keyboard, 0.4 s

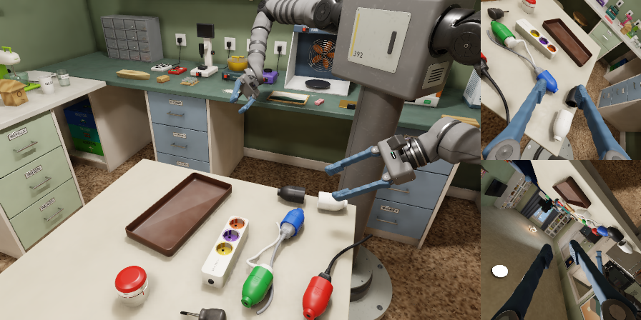R -2 398 1024, -24 11 -96, 63 77 -7, 34. L 235 430 597, -82 56 16, -6 -37 93, 57. Camera 1345, 0 53 85, 100 -1 0

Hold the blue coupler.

R> d10 r5 s74 i8 q10 j17 L> a22 f21 w4 i7 q8 l21
